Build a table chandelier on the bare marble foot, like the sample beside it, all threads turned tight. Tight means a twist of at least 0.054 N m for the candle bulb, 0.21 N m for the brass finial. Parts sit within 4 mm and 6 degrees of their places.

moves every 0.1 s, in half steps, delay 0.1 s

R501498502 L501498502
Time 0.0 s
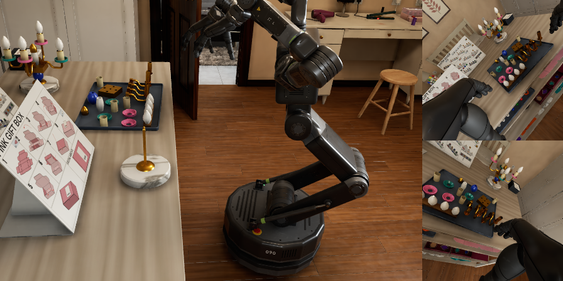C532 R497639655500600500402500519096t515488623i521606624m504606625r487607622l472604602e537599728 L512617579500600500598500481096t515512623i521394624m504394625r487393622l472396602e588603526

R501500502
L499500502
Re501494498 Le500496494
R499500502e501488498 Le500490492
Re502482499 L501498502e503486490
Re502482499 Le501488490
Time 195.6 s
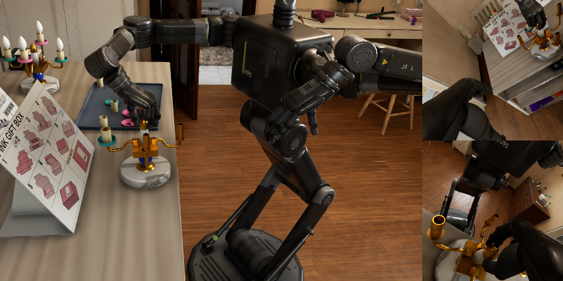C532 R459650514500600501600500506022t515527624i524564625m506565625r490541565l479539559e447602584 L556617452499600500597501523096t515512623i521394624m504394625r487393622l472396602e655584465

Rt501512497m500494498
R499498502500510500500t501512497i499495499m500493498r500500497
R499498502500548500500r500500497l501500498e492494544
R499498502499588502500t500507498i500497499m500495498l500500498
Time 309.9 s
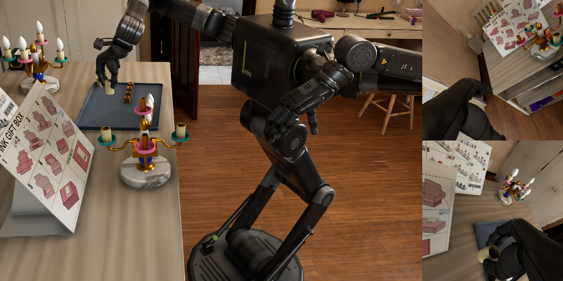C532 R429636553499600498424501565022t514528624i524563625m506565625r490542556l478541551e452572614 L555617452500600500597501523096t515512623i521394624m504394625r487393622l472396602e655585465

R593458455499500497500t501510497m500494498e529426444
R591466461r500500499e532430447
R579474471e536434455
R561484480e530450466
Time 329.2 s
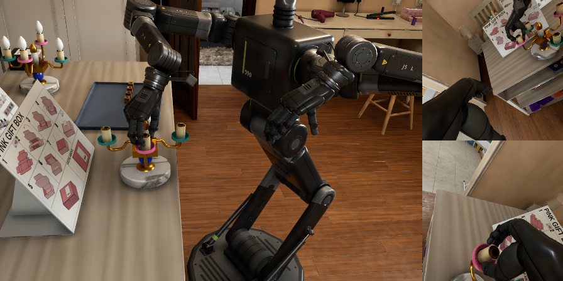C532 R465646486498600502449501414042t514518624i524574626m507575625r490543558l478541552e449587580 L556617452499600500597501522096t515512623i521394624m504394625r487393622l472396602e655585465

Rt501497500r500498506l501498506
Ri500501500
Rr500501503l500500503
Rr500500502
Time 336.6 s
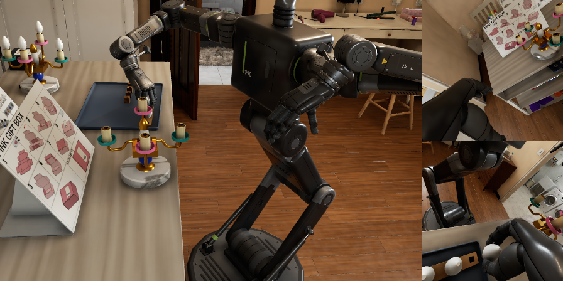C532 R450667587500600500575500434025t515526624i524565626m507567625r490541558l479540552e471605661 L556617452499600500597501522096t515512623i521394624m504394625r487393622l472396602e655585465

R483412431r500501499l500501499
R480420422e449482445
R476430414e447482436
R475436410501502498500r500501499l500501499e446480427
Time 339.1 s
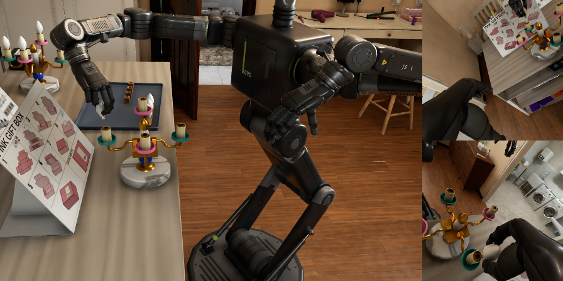C532 R431637510503600500573498431025t515526624i524565626m507567625r490542556l478542550e446597590 L555617452499600500597501522096t515512623i521394624m504394625r487393622l472396602e655585465

hold
hold
hold
R503514499
R508528496503500499500
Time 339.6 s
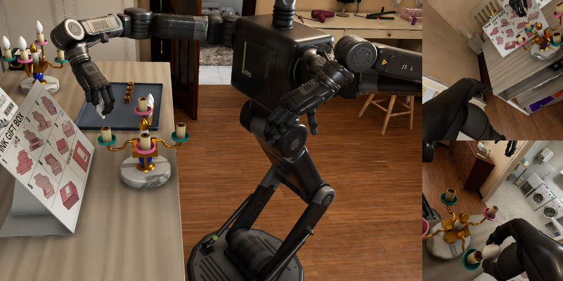C532 R431638510503600500573498431025t515526624i524565626m507567625r490542556l478542550e446598590 L555617452499600500597501523096t515512623i521394624m504394625r487393622l472396602e655585465

R508534496
R504526499
R501514503
hold
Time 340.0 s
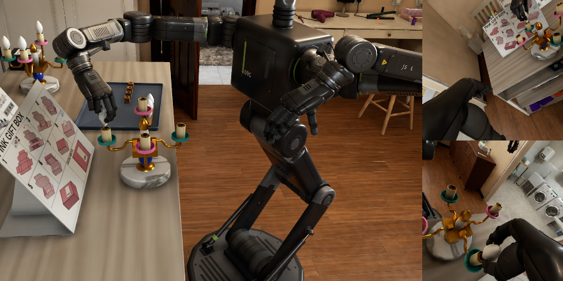C532 R432643509504600501573498431025t515526624i524565626m507567625r490542556l478542550e446600590 L555617452499600500597501523096t515512623i521394624m504394625r487393622l472396602e655585465

R499500502
hold
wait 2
R499500502497500501500
R499502502
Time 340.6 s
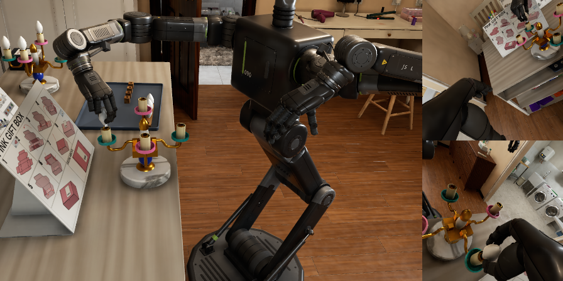C532 R432643509504600501573498431025t515526624i524565626m507567625r490542556l478542550e446601590 L555617452499600500597501523096t515512623i521394624m504394625r487393622l472396602e655585465

R499506502
R499508502
R499508502
R499508502
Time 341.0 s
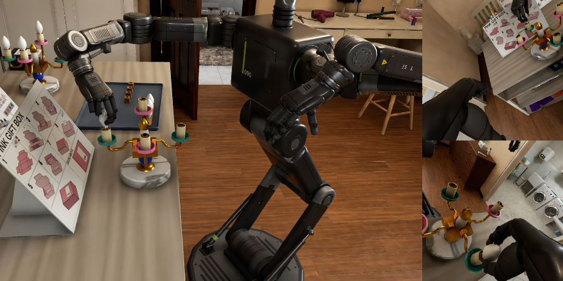C532 R432645509503600500573498431025t515526624i524565626m507567625r490542556l478542550e445602591 L555617452499600500597501522096t515512623i521394624m504394625r487393622l472396602e655585465

R499508502
R499498502
hold
hold
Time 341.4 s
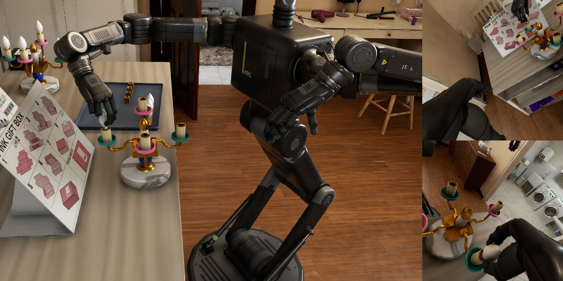C532 R432645509503600500573498431025t515526624i524565626m507566625r490542556l478542550e445602591 L555617452499600500597501522096t515512623i521394624m504394625r487393622l472396602e655585465

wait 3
R499500502500506500500
R499500502502542501500
R499500502504582501500
R501498504502602501500e498472590
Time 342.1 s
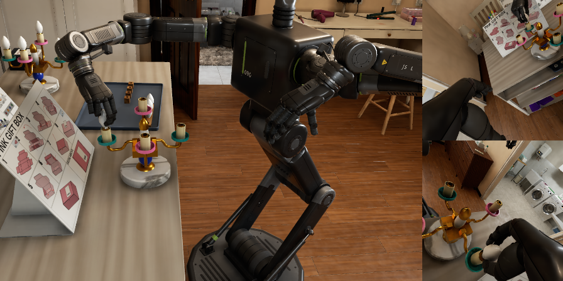C532 R432645509503600501560499420025t515526624i524565626m507566625r490542556l478542550e445601598 L555617452499600500597500522096t515512623i521394624m504394625r487393622l472396602e655585465

R501498504502602501500e506450578
R501498503502596501500
R500500500502590501500
R500500500502586501500e511442512
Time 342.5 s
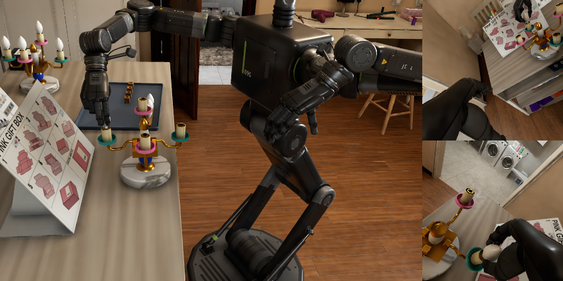C532 R432645510503600501496501400025t515526624i524565626m507566625r490542556l478542550e446591609 L556617452499600500597501523096t515512623i521394624m504394625r487393622l472396602e655585465

R500500500502584501500
R500500500502584501500e512440477
R500500500503588499500t503512498i499493498m499494498r500501500
R500502500504596499500
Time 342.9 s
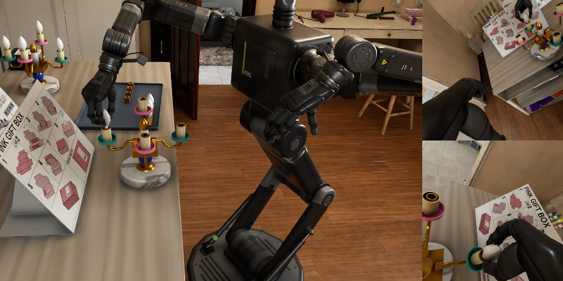C532 R432645509503600500442502418025t515526624i524565626m507567625r490542556l478542550e448580606 L555617452500600500597501523096t515512623i521394624m504394625r487393622l472396602e655585465

R500502500504604499500e511466423
R500502500504610501500
R500502500504614501500e518480394
R500502500506614500500
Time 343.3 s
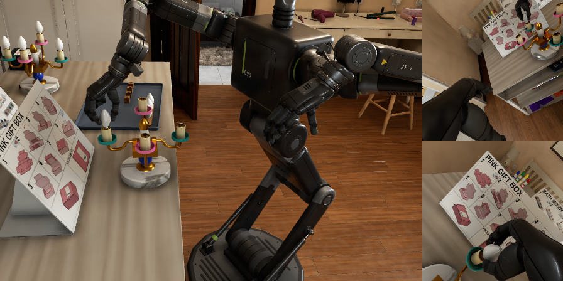C532 R432645509503600499403503476025t516526624i524565626m506567625r490543556l478542550e451575590 L555617452500600500597501522096t515512623i521394624m504394625r487393622l472396602e655585465

R502502501506614500500e526500389
R502502501506616500500
R502500501504614499500t500511497
R501500503505616497500
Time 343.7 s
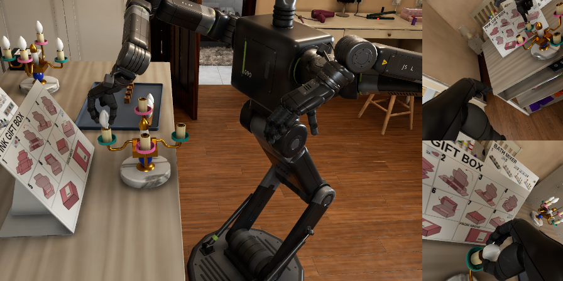C532 R432646509502600500414502551025t516526625i524565626m506566625r490543556l478542550e455577570 L556617452499600500597501523096t515512623i521394624m504394625r487393622l472396602e655585465

R501500503504600499500e525536426
R501502503503562499500
hold
hold
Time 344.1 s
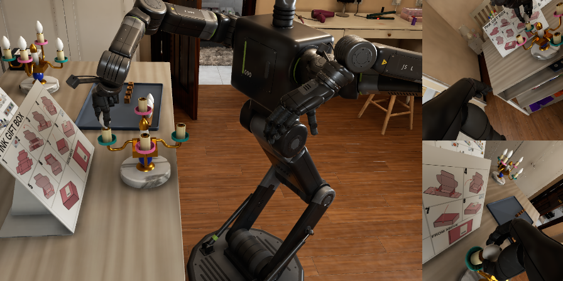C532 R432646509503600500455501589025t516526624i524565626m506566625r490543556l478542550e458582561 L555617452500600500597500523096t515512623i521394624m504394625r487393622l472396602e655585465

R503500503
hold
R502500501t500509498i499494498m500495499
Rt500503499i500498499m500498499
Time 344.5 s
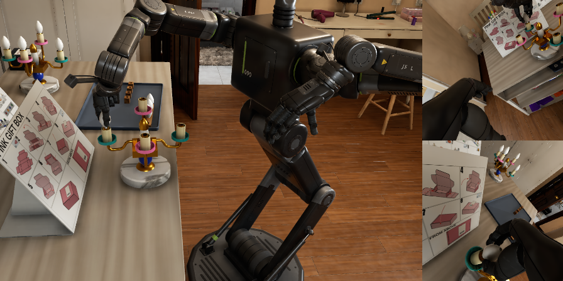C532 R432645509503600500455501589025t516526624i524565625m506566625r490543556l478542550e458582561 L555617452500600500597500522096t515512623i521394624m504394625r487393622l472396602e655585465

R501502503500494500500t500499500i500501500m500501500
R501502503500484500500t500499500i500501500
R501500503500472500500t500498500i500502500m500502500
R499498504498444499500t500498500i500502500m500503500
R497498503496414499500t500497500i500502500e482466559
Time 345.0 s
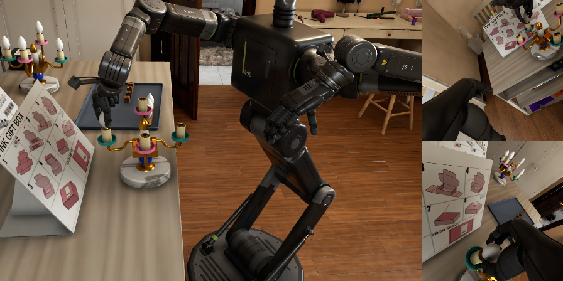C532 R432646509503600501443501582030t516523624i524568626m506568625r490543556l478542550e457580565 L555617452499600500597501523096t515512623i521394624m504394625r487393622l472396602e655585465

R499498504496396499500t500499500
R499498504496392499500i500502500m500501500r500499501l500500501
R499496502496392499500t499501500i499502500r500500503l500499501e478482592
R499498502496392499500r500500504l501497503
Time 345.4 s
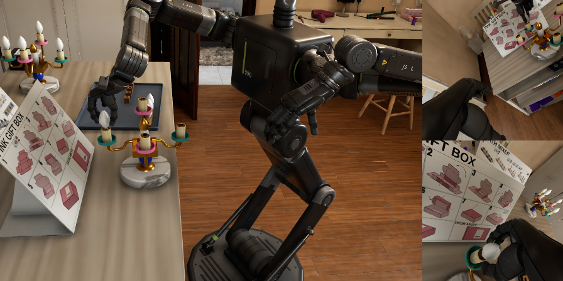C532 R432646509503600501403503526034t516522624i524570626m506570625r490543556l478542551e452575581 L556617452499600500597501522096t515512623i521394624m504394625r487393622l472396602e655585465

R499498502496392501500r500499503l500499503
R499500502494394498500r500496504l500500505e482516597
R497500501494396498500r500497504l501499505
R497500501496396499500l501499504
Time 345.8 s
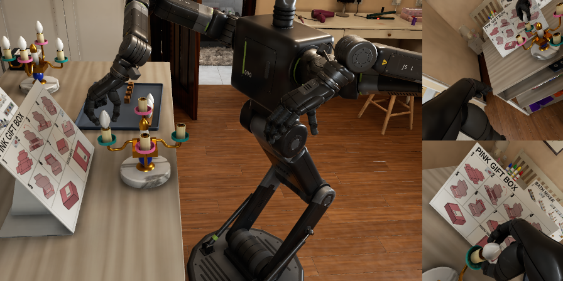C532 R432646509503600501411503454034t515523624i523571626m506571625r490540561l478540555e449577600 L556617452499600500597501522096t515512623i521394624m504394625r487393622l472396602e655585465

R497500501496402501500r500500502l501499503
R496498501496412499500r500500502e494532544
R497500501496418499500m501500500r500501501
R498498499496420499500r500501501e489556513
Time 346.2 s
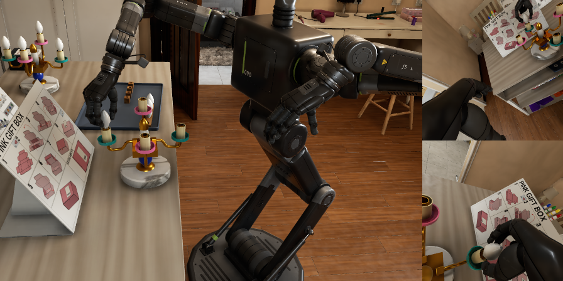C532 R432646509503600501457502410034t515523624i523571626m506571625r490539565l479539559e447584609 L555617452499600500597501523096t515512623i521394624m504394625r487393622l472396602e655585465

R498500499496420501500e486584504
R497500503497416501500e487596481
R497502503498406499500r500500501
R497502501498398499500
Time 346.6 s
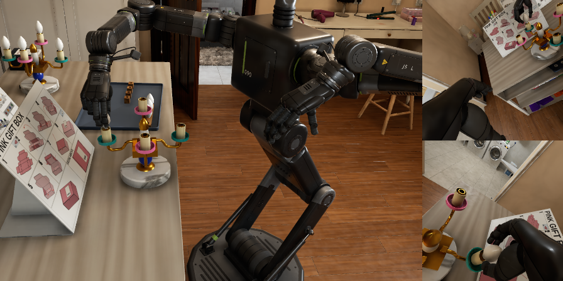C532 R432646509503600501512500401034t515523624i523571626m507571625r490540565l479539559e445600606 L556617452499600500597501523096t515512623i521394624m504394625r487393622l472396602e655585465

R498500499496392499500
R500498500496406501500
R502498501496444499500
R501498503498480499500
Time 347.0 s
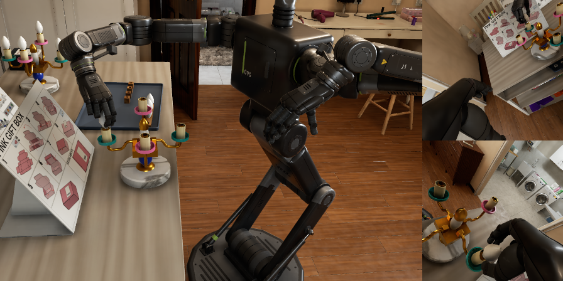C532 R432646509503600500570498429034t515523624i523571626m507571625r490540566l479539559e445605591 L555617452500600500597501523096t515512623i521394624m504394625r487393622l472396602e655585465

R499500504
hold
Rt500502500i500497500m500498500
Rt500505500i500494500m500495500
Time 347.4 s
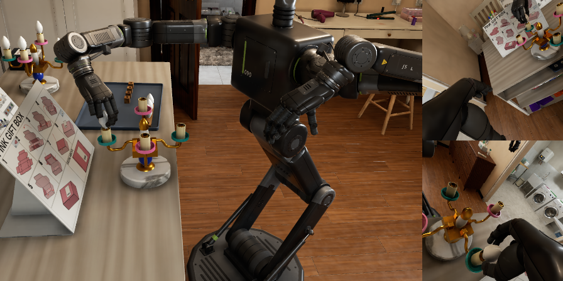C532 R432646509504600500573497431034t515523624i523571626m507571625r490540566l479539559e446605590 L555617452500600500597501522096t515512623i521394624m504394625r487393622l472396602e655585465

Ri500494500
Rt500499500i500494500m500495500
Rt500503499i500498499m499499499
Rt501509498i500497499m499497499r500500498l500500498
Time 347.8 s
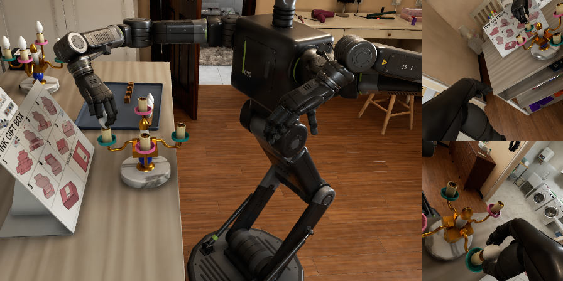C532 R432646509504600500573497431028t515523625i524565626m507567626r490540566l479539559e446605590 L555617452499600500597501522096t515512623i521394624m504394625r487393622l472396602e655585465

R499500502500502500500t501515496i499496498m499496498r500500497
R499500502502534501500t501514497m500495498l501500497e496494537
R499500502504576501500i499494498m500494498r500500497
R499498504504600501500r500500497l501501497e498476596
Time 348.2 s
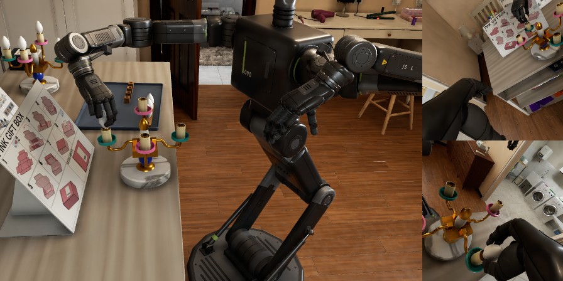C532 R432646509503600501562499422025t515526624i523566625m506567625r490540563l479539557e445604597 L555617452499600500597501523096t515512623i521394624m504394625r487393622l472396602e655584465

R499498504502602501500e502462583
R499498504502596501500r500500497l500500498
R499498502502592501500l500500498e507444536
R500498500502588501500r499500497l500500498
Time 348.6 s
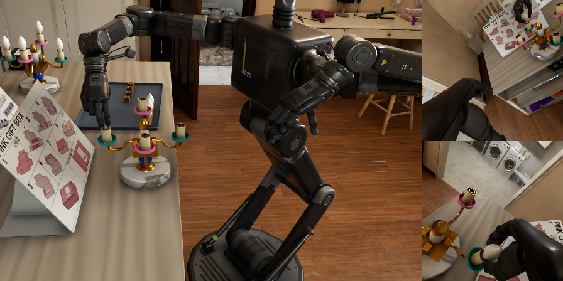C532 R432646509503600501499501400025t515526624i524565625m506567625r491540560l479540554e446596609 L556617452499600500597501523096t515512623i521394624m504394625r487393622l472396602e655585465

R500498500502588501500
R498500499502588501500e506454483
R498500499503592499500t500512497r500501499l500501499
R499500502503600499500
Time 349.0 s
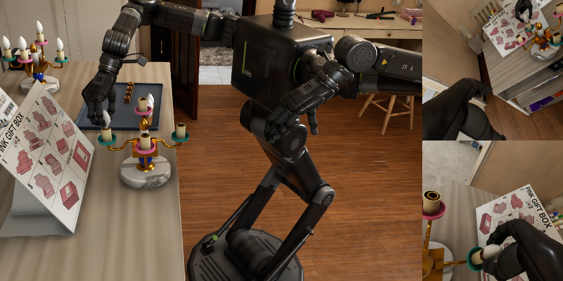C532 R432646509503600501443502418025t515526624i524565625m506567625r490540558l479540552e447586607 L555617452499600500597501522096t515512623i521394624m504394625r487393622l472396602e655585465

R499500502502610501500e507470422
R500500500504614501500t501512497r500501499l500501499
R498500499504614499500
R500500500504616499500e519492392
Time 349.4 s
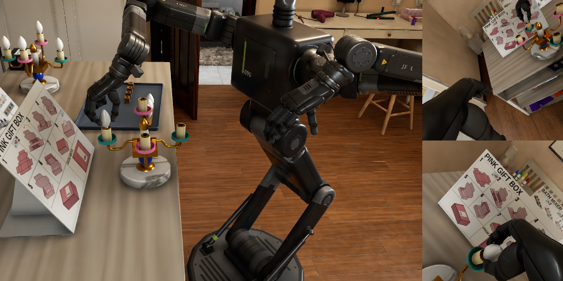C532 R432646509503600500403503478025t514526624i524565625m506567625r490541557l478541551e448582591 L556617452500600500597501523096t515512623i521394624m504394625r487393622l472396602e655585465

R499500502504614499500t502512497m500493498r500502499
R501500503504616499500
R501500503505616497500e528522402
R501502503505614497500e534516410
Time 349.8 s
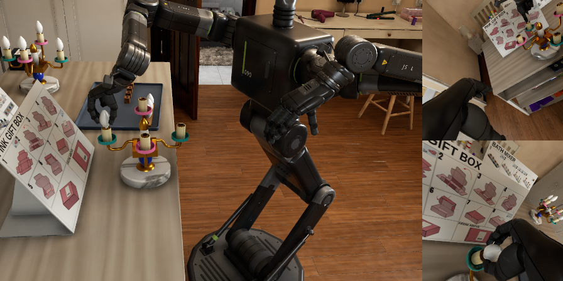C532 R432646509502600500415502553025t515526624i524565625m506567625r490543556l478542551e453584571 L555617452499600500597501523096t515512623i521394624m504394625r487393622l472396602e655585465

R502500501504596499500e534510423
R502500501502556501500
R501500503500520500500
hold
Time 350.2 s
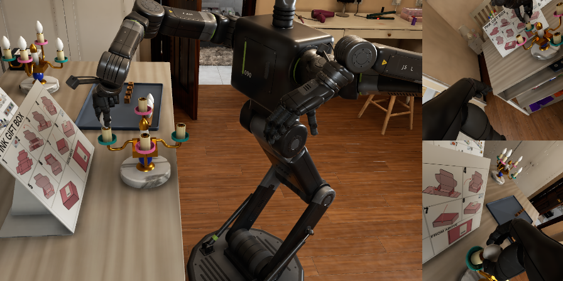C532 R432646509503600500455501589025t515526624i524565625m506567625r490543556l478542551e457585562 L555617452500600500597500523096t515512623i521394624m504394625r487393622l472396602e655585465

hold
hold
R502500501500498500500t500510498i499495499m500495498
R502500501500494500500t500504499i500498499m500498499
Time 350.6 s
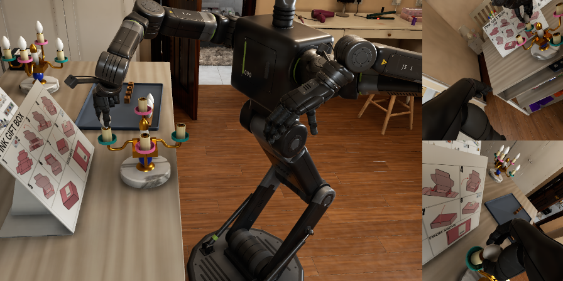C532 R432646509503600500455501589025t516526624i524565625m506567625r490543556l478542551e457585562 L555617452500600500597500522096t515512623i521394624m504394625r487393622l472396602e655585465

R502500501500484500500t500499500i500501500m500501500
R499500502498468499500t500499500i500501500m500501500
R499500502498440499500t499498500i500502500m500502500
R499500504496412499500t499498500i500502500m500502500e480468559
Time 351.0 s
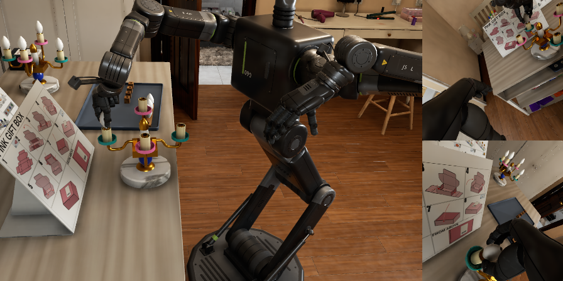C532 R432646509503600500442501581029t516524624i524567625m506568625r490543556l478542551e455583566 L555617452499600500597501523096t515512623i521394624m504394625r487393622l472396602e655585465

R499498504496396499500m500502500
R499498504496392499500
R499498502496392499500e478486592
R499498502496392499500
